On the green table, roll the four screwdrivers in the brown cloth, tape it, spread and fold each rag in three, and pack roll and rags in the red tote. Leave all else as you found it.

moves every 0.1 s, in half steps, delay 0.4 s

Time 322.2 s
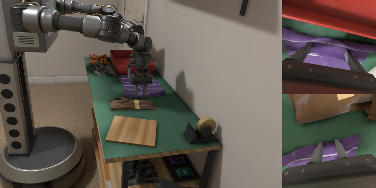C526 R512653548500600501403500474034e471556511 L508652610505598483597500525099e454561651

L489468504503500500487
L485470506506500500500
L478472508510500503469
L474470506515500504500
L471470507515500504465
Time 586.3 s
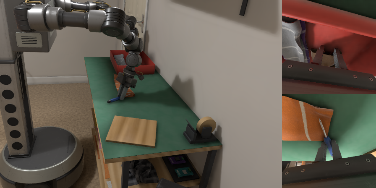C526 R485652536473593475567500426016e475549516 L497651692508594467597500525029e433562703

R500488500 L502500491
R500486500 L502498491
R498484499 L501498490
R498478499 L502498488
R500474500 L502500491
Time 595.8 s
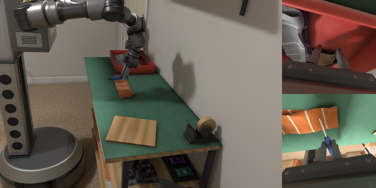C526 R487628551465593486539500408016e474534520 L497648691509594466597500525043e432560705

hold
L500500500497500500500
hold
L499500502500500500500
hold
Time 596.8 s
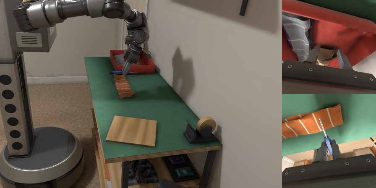C526 R488623558464593491524500403016e473531523 L496639695509593464597500525050e430555708

R491494563502538501500e501504508 L489454485
R492494562502538501500e503514503 L486460480502502501500
R492496562500538500500e503518505 L480466470503500503500
R494496563500538500500 L475472461
R494496563502538501500 L474474457503500500500
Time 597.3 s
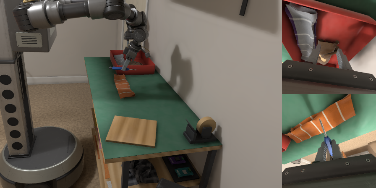C526 R486623570462592500500500400016e474533526 L495630694509594466597500525047e428549711

R492496562502538501500 L472474456e484478513
R492496562500536500500 L472474456502502501500e488478508
R493500564502536501500 L472474456502500501500
R492502569502538501500 L473474454502500501500
R490504570502538501500 L473474454502500501497
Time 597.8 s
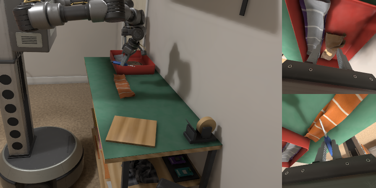C526 R484621588464592515462500407016e474537528 L489621684509595469597499525047e423544715

R489504572502538501500 L473476454502500501497
R490504570502538501500 L475478455502500501500
R493504570503538500500 L476484457
R492506572503536500500 L480492459
R492504572502536501500e499514536 L484500460
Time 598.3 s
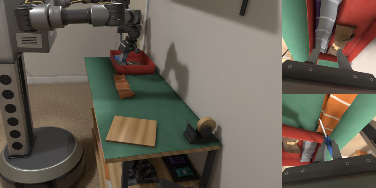C526 R482621604469592525436500423016e475544532 L482615674508595471597500525047e420540717

R490504570502538501500 L488506461
R491504566503536500500 L490508463
R492504556502532501500 L488510464502500501497
R493500549500526500500 L490508463
R495500537500518500500 L490508465
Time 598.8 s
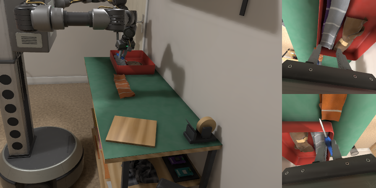C526 R479623625480591536412500453016e474550540 L477612661507596471597500525044e421539716

R496500520501510498500 L492504478
hold
R500500500
hold
hold
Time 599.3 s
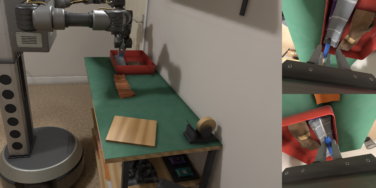C526 R477624638489591541403500475016e472553550 L474614652507596472597500525041e425540713

hold
L500510497
L501522493500500500497
L502526491
L504524493
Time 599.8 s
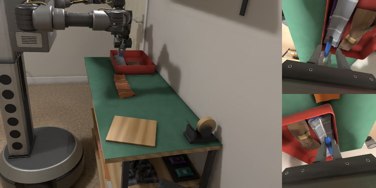C526 R477624638490591541403500475016e472553550 L474614652507596472597500525041e425540713

L502524494498500499497
L500522494500500500496
L500518494
L502514494
L501514496
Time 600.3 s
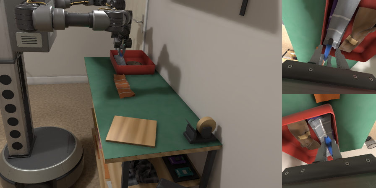C526 R477624638490591541403500475016e472553550 L474620650507596472597500525036e426543712

L500510497
L498506499
L500502500498500499497
hold
L500498500
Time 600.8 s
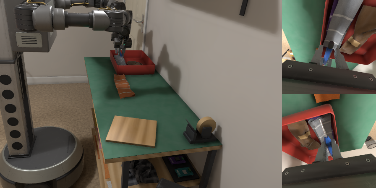C526 R477624638490591541403500475016e472553550 L475624649507596472597500525034e427547711

hold
L500498500502500501493
L500500500
hold
hold
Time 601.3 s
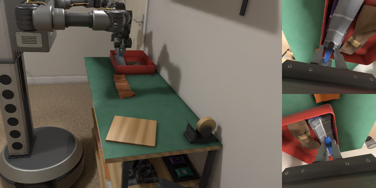C526 R477624638490591541403500475016e472553550 L475625649507596471597500525031e427547711

L498500499498500499493
hold
L500498500500500500497
hold
L500500500500500500491
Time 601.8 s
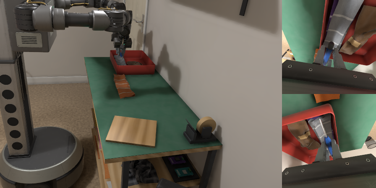C526 R477624638490591541403500475016e472553550 L475625649507596472597500525018e427547711

L500500500500500500491
L500500500500500500492
hold
hold
hold
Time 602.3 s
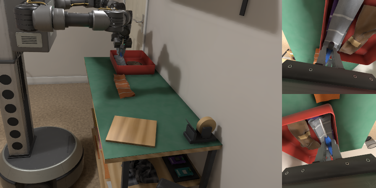C526 R477624638490591541403500475016e472553550 L475625649507596471597500525016e427547711

hold
hold
hold
hold
R500498500500500500510
hold
hold
hold
R498500499500500500508
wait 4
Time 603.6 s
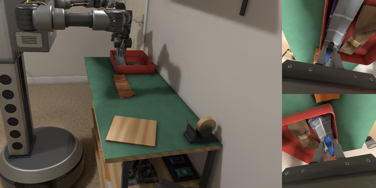C526 R477623638490591541403500475033e472553550 L475625649507596472597500525016e427547711

hold
R501496498
R502486494
R502476488
R503468484
R504462483
R504458483
R502468486
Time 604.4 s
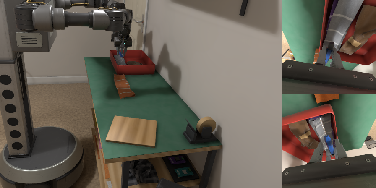C526 R478622638490591541403500475034e472553550 L475625649507596471597500525016e427547711

R501484493
hold
R500500500
hold
L503496518503500500500
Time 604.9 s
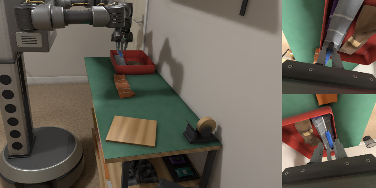C526 R478613634490591541403500475034e473547545 L475625649507596472597500525016e427547711

L511490552507500501500
L518488578509500502500e486476514
L519488586510500503500e487474512
L519486586512500502500e492472504
L520488582512500502500e492468504
R504504501498500499507 L520488582513500503500e495462496
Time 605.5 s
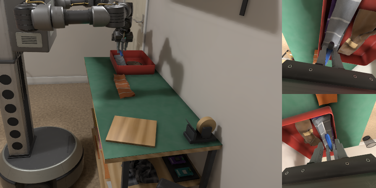C526 R479613633490591541403500475034e473547545 L476624653507596474597500525016e426546712

R512510510497500495500 L518488581515500504500
R518518515494500492512 L515494578517500504500e507474485
R520518517495502490500 L515498575517500504500e512472479
R520518517495502490505 L516498574520500504500e516478475
R520518514495500490500 L514498570522500505500e518488473
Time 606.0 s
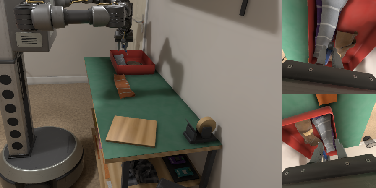C526 R479613633490591541403501475035e473547546 L481621676504598483597500525016e424538714

R521516515495500490506 L514496570522500505500e519490471
R521518515492502491500 L513498571520500504500
R520518517492502491505 L513502568522500505500
R520518517495502490500 L511510559522500505500
R521518515495502490505 L512520544522500505500
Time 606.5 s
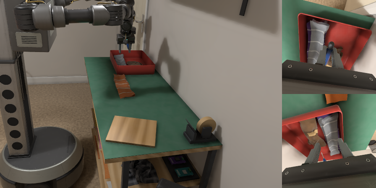C526 R483617637497593537403506476052e470547554 L484620695500600497597500525016e427532708

R522518514495500490500 L510530529522500505500
R521518515495500490506 L507536519520500504500
R521518515495502490500 L504536511514500502500
R520516517495502490505 L503528503507500501500
R520516517493500489500 L501524496
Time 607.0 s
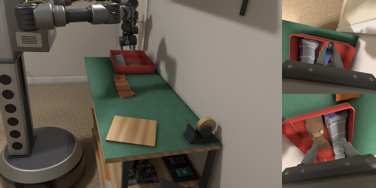C526 R489622642505595531404513476068e466547563 L488621712496599516597500525016e433534700

R518518515493500489506 L501520493
R518518515495502490500 L502520491
R515514513495502493500 L502514491
L501506496
R502500501
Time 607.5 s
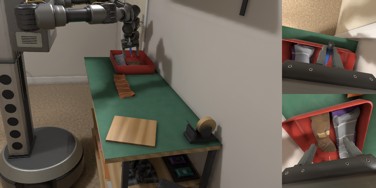C526 R495627646513596526405519476079e461549574 L489629715493596528597500525016e438541695

hold
hold
hold
L501502496
L502506491498500499500
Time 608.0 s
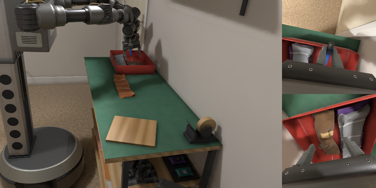C526 R498630649518596522406524476085e456552581 L490633714493596528597500525016e438543694

L503508490
L502508491496500499500
L502506491
L502506491496500499500
L503506490494500498500
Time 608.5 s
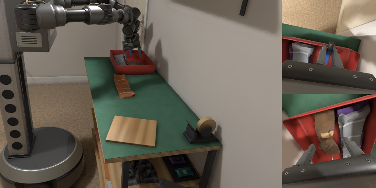C526 R498630649519596522406524476085e456552581 L490634713493596528597500525016e438543694

L503506490494500498500
L503506490493500499500
L502508488
L502506488496500499500
L502506488494500498500
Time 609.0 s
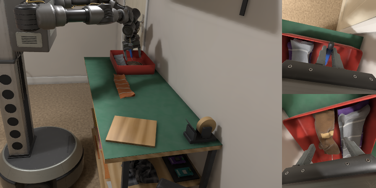C526 R498630649519596522406524476085e456552581 L491635711494597525597500525016e438545695

L501504490494500498500
L501506490494500498500
L502508491491500498500
L502512491488500498500
L502516494484500497500
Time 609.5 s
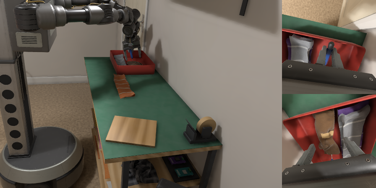C526 R498630649519596522406524476085e456552581 L492637708495598519597500525016e438546695

L501518496483500496500
L500518497481500494500
L500520497481500494500
L500520500481500494500
L501518498481500494500
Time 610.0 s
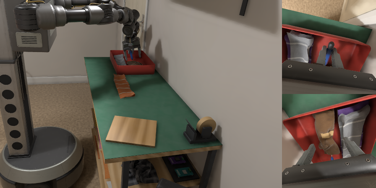C526 R498630649519596522406524476085e456552581 L492640706497599510597500525016e437548698

L500518500481500494500
L500518500483500496500
L501518498483500496500
L500518497483500496500
L500510500
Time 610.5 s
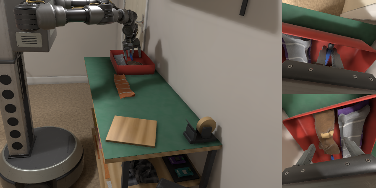C526 R498630649519596522406524476085e456552581 L492646705502600493597500525016e433553704

hold
hold
hold
hold
hold
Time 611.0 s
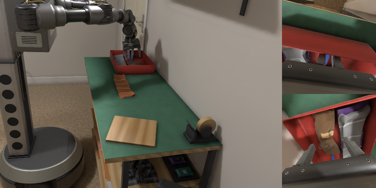C526 R498630649519596522406524476085e456552581 L492650705505597478597500525016e431558707

hold
L498500499
L500500497
L502500494
L502500491498500499500
L501500490
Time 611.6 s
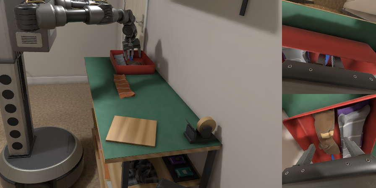C526 R498630649519596522406524476085e456552581 L492650705505598479597500525016e431558707

L502500491
L502500491
L502500491
L501500490
L501500490
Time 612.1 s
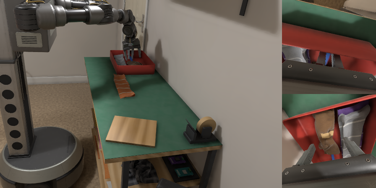C526 R498630649519596522406524476085e456552581 L493650703506597478597500525016e431558707

L502500491
L503498490
L503498490497500500500
L502498491
L502500491
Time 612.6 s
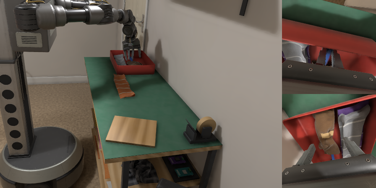C526 R498630649519596522406524476085e456552581 L493650701506597478597500525016e431558707

L502500491
L501500490
L501498490
L502498491
L502498494
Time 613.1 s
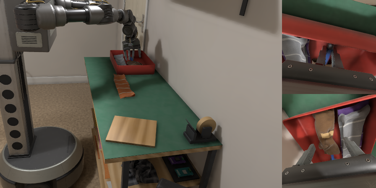C526 R498630649519596522406524476085e456552581 L494650699506597477597500525016e432558706

hold
hold
L498500499
hold
hold
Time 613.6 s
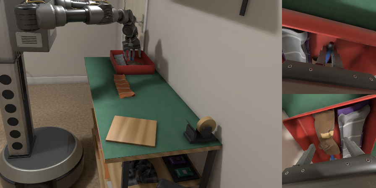C526 R498630649519596522406524476085e456552581 L494650697506597477597500525016e432558705

hold
L501500496
L502500494
L502498491
L502498491498500499500
L502498491
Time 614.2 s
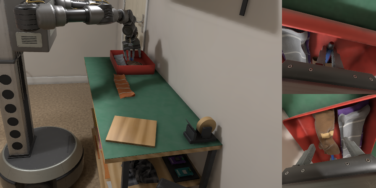C526 R498630649519596522406524476085e456552581 L494650697506597477597500525016e432558705

L502500491
L501500490
L502500488
L502500491
L502500491
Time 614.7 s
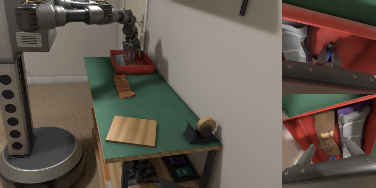C526 R498630649519596522406524476085e456552581 L495650695506597476597500525016e432558705

L502500491
L502498491
L502498491
L502500488
L502500488497500500500
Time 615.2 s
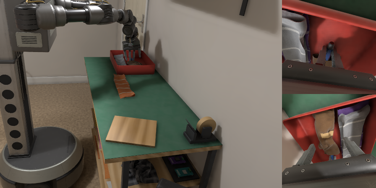C526 R498630649519596522406524476085e456552581 L496650692506597476597500525016e433558704

L502500491
L501500493
L502500491
L502500491
L502500491
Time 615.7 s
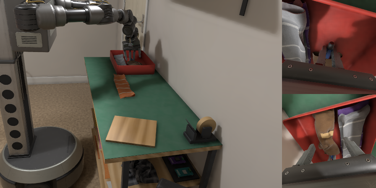C526 R498630649519596522406524476085e456552581 L496650690506597475597500524016e433559703

hold
L500498497
hold
hold
hold
